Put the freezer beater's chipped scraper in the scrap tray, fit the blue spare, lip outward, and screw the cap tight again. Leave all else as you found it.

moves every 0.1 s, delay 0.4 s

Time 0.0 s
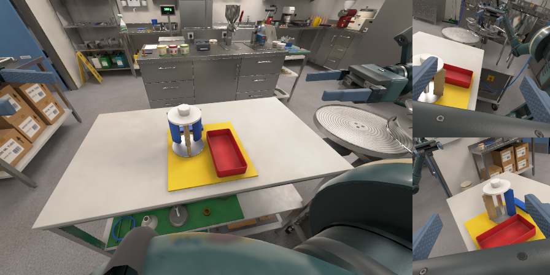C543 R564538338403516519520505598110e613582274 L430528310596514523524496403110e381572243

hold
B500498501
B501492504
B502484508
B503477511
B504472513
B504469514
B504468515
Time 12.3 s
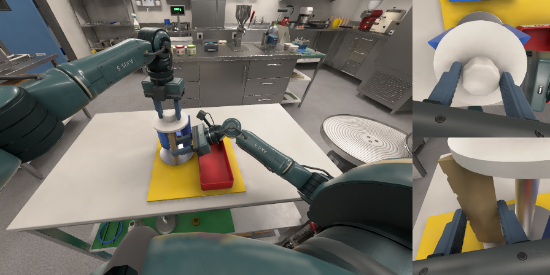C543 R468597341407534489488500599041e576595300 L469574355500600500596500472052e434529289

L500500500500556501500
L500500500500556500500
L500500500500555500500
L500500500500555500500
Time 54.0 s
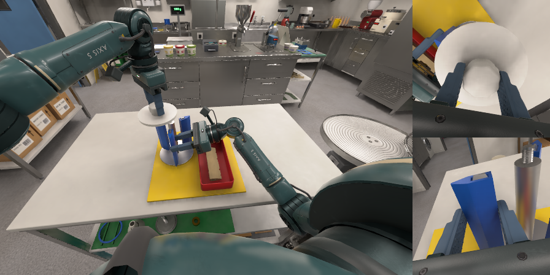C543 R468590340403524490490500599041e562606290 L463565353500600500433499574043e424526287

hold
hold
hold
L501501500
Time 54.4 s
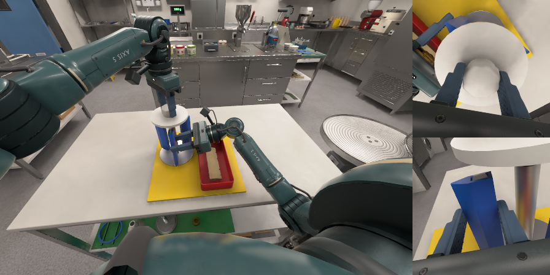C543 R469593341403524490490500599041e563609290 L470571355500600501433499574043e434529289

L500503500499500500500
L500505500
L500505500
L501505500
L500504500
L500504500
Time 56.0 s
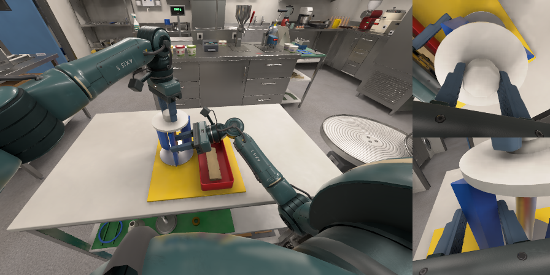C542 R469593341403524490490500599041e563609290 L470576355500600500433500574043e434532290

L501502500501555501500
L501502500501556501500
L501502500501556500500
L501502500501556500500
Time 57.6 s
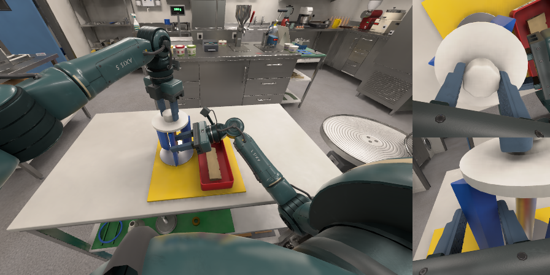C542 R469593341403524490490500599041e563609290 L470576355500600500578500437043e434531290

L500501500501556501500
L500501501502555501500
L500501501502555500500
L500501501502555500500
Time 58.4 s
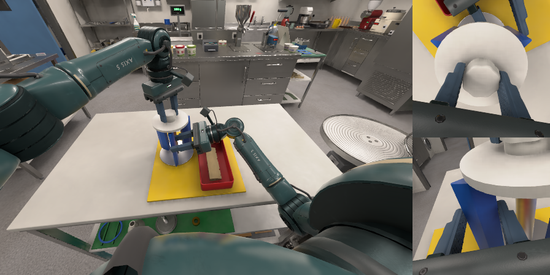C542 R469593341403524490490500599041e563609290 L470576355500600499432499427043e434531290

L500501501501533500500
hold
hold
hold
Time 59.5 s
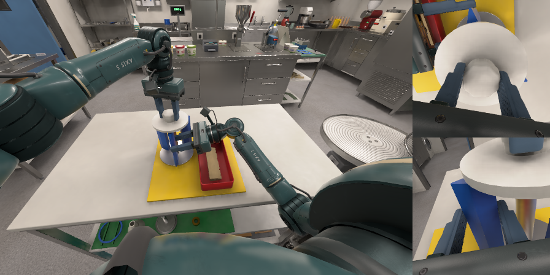C542 R469593341403524490490500599041e563609290 L470576355500600499404500529043e434531290

hold
L500500500500491500500
L500500501500470499500
L500501501500453499500
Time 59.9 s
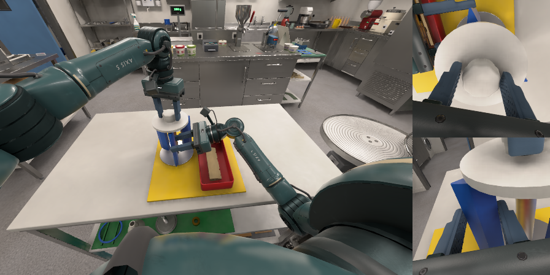C542 R469593341403524490490500599041e563609290 L470576355500600499404500529052e434531290

L500501500500447500500
L501500500500446500500
L501499500500446500500
L500500500500445500500
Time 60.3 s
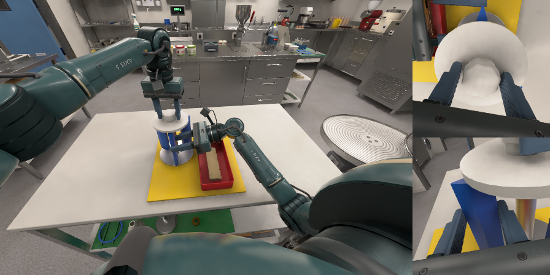C542 R469593341403524490490500599041e563609290 L470576355501600499400501500052e434531290

L500500500500445500500
L500500500500445499500
L500500500500446499500
L500500500500446500500
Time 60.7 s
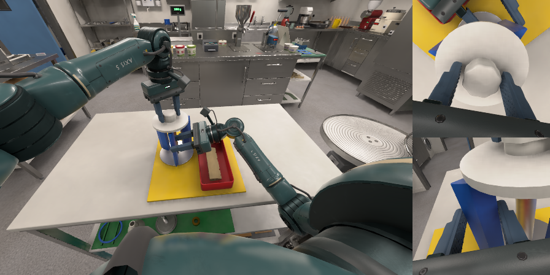C542 R469593341403524490490500599041e563609290 L470576355500600500431500428052e434531290

L500500500500445500500
L500499500500445500500
L500500500500446499500
L500500499500446499500
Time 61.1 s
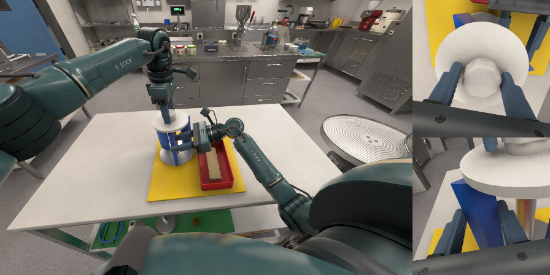C542 R469593341403524490490500599041e563609290 L470576355500600500495500400052e434531290

L500500499500445500500
L500500500500445500500
L500500500500446499500
L500500500500446499500
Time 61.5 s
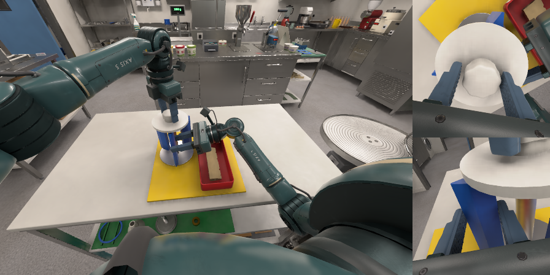C542 R469593341403524490490500599041e563609290 L470576355500600500576500435052e434531290

L500500500500446500500
L501500500499445500500
L500499500499445499500
L500499500500445499500
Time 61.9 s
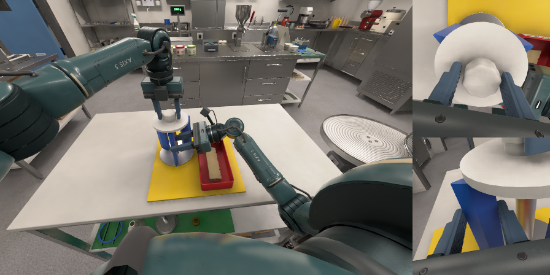C542 R469593341403524490490500599041e563609290 L469576355500600500599500510052e433530289

L500500500500446500500
L500500500500454500500
L500500500500475500500
L500500499500492500500
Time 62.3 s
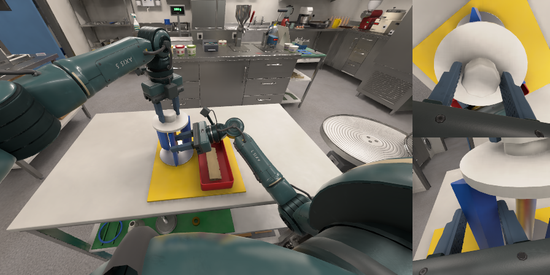C542 R469593341403524490490500599041e563609290 L470576355500600500561500579052e434530290

hold
L500500500
L500500500500501500460
L500500500500501500460
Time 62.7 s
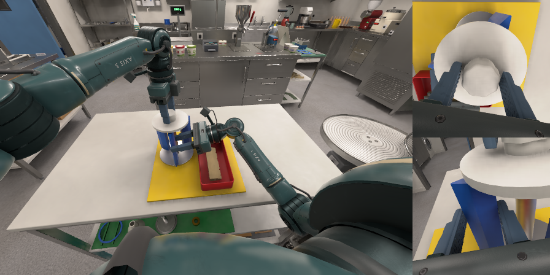C542 R469593341403524490490500599041e563609290 L470576355500600500513500599052e434530289

L500500500500500500460
L500500500500500500490
L500500500500508500490
L500500500500529500490
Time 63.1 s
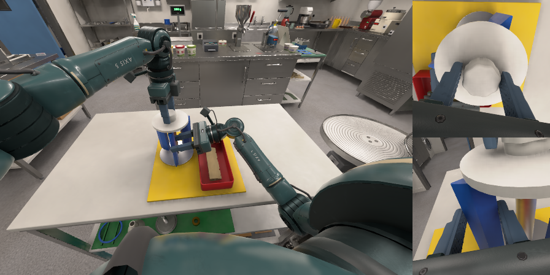C542 R469593341403524490490500599041e563609290 L470576355500600500513500599045e434530289

L500500500500547500500
L500500500500553501500
L500500500500554501500
L500500500500555501500
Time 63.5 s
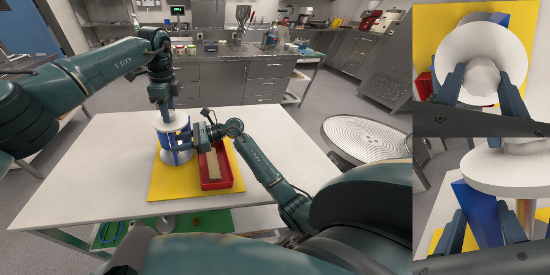C542 R469593341403524490490500599041e563609290 L470576355500600500522500597043e434530289

L500500500500555501500
L500500500500554501500
L500500500501554501500
L500500500501555501500
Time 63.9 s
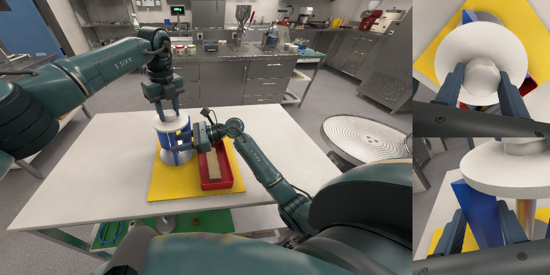C542 R469593341403524490490500599041e563609290 L470576355500600500585500553043e434530289

L500500500501555501500
L500500501501555501500
L500500501501554502500
L500500501501554502500
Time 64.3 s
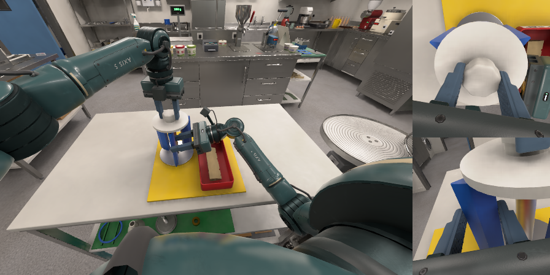C542 R469593340403524490490500599041e563609290 L470576355501600500597499475043e433530289

L500500501501555501500
L500500501502555501500
L500500500502555501500
L500500501502554500500
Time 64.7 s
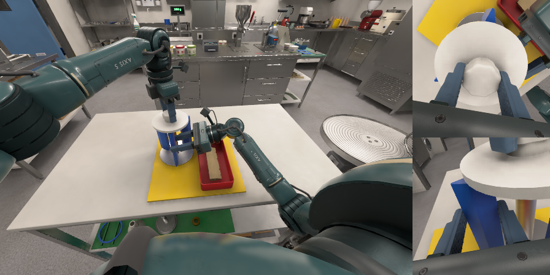C542 R469593341403524490490500599041e563609290 L470576355501600499557499418043e434530290

L500500501502554500500
L500500501502555500500
L500500501502555499500
L500500501501554499500
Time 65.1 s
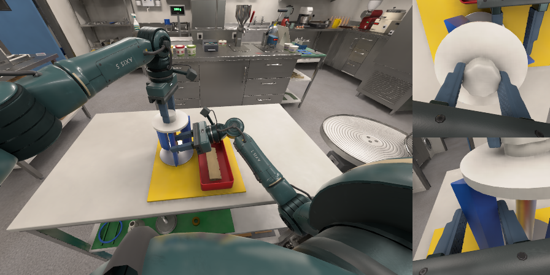C543 R469593340403524490489500599041e563609290 L470576355500600499469499405043e434530290

L500500500501554499500
L500500500501555499500
L500500500500546499500
L500500500500525499500
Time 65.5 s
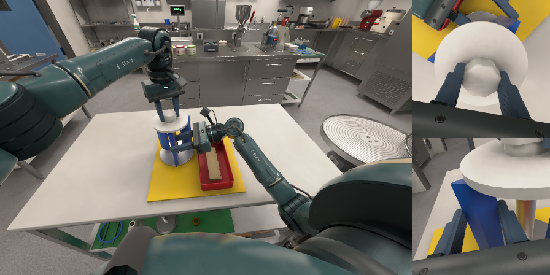C543 R469593340403524490489500599041e563609290 L470576355499600499410499457043e434530290

hold
hold
L500500500500500499510
L500500500500500499509
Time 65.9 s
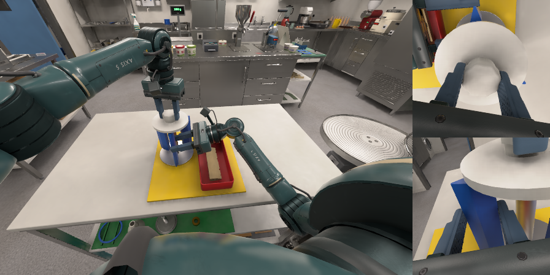C542 R469593340403524490490500599041e563609290 L470576355499600500403499526043e434531290

hold
hold
L500500500500498500500
L500500500500482500500
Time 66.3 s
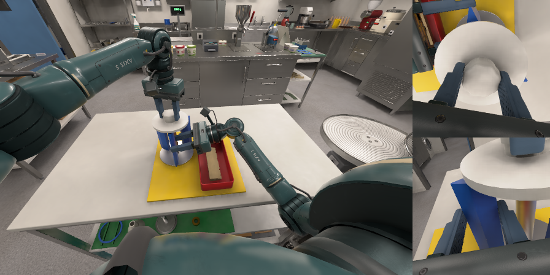C542 R469593340403524490490500599041e563609290 L470576355500600500404500528049e433531290

L500500500500461500500
L501500500500449499500
L501500500500446499500
L500500500499445499500
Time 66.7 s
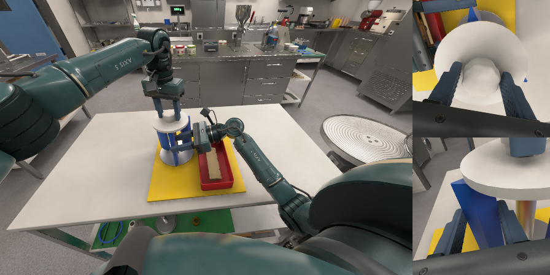C542 R469593340403524490490500599041e563609290 L470576355500600500403500524052e433531290

L500500500499445499500
L500500500500445500500
L500500500500446500500
L500500500500446500500e500503500
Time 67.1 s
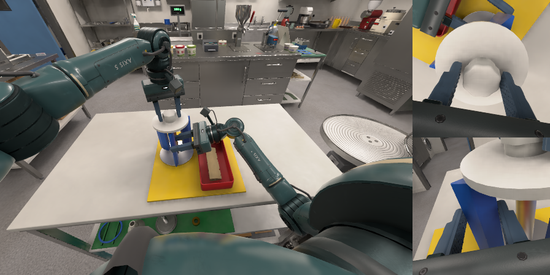C542 R469593340403524490490500599041e563609290 L470576355500600500412500452052e433531289

L499500500500446499500
L500500500500445499500
L500500500500445500500
L501500500500446500500
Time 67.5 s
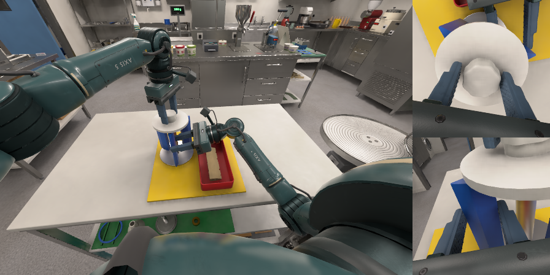C542 R469593340403524490490500599041e563609290 L470576355500600500474500403052e433530289

L500500500500446500500
L500500500500445499500
L500500500500445499500
L500500500500446499500
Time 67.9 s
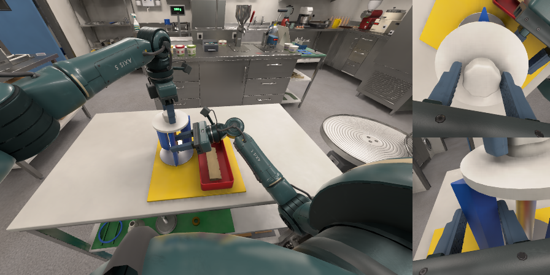C543 R468590340403524490489500599041e563606290 L469574355500600500553500415052e433528289

L500500500500446500500
L500500500499445500500
L500500500499445499500
L500500500500446499500
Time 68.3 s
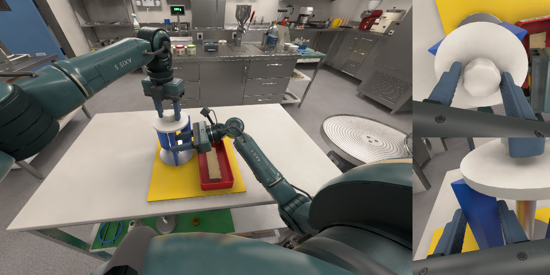C543 R468590340403524490489500599041e562606290 L469574355500600501598500480052e433528289

L500500500500446500500
L500500500500446500500
L500500500500447500500
L500500500500463500500
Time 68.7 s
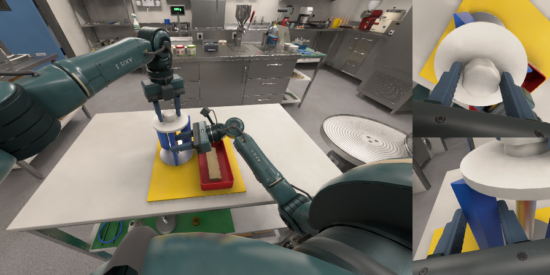C543 R468590340403524490489500599041e562606290 L469574355500600500582500557052e433528289

hold
hold
L500500500500500500500
hold
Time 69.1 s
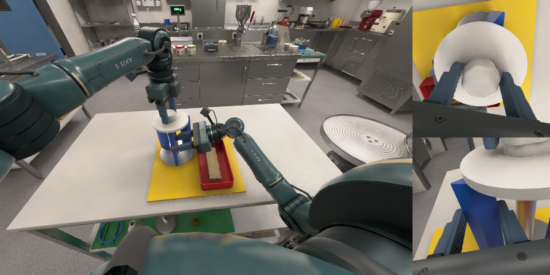C543 R468590340403524490489500599041e562606290 L469574355500600500519500598052e433528289

L500500500500500500460
L500500500500500500460
L500500500500500500460
L500500500500500500490
L500500500500502500490
L500500500500518500490
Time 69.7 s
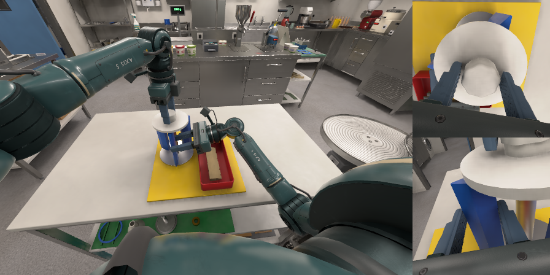C543 R468590340403524490489500599041e562606290 L469574355499600500513500599049e433528289

L500500500500540500500
L500500500500552500500
L500500501500554500500
L500500501500554500500
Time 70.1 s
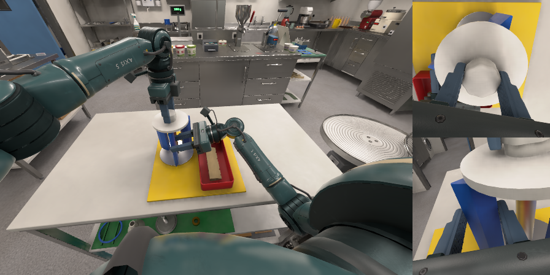C543 R468590340403524490489500599041e562606290 L469574355499600500514500599043e433528289

L500500501500554501500
L500500500501554501500
L500500500501555501500
L500500501500555501500
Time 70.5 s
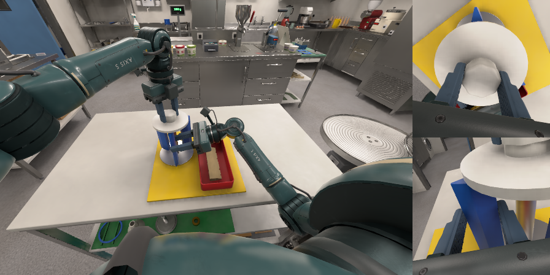C543 R468590340403524490489500599041e562606290 L469574355500600500573500568043e433528289

L500500501500554501500
L500500501501554501500
L500500501501555501500
L500500501501555501500
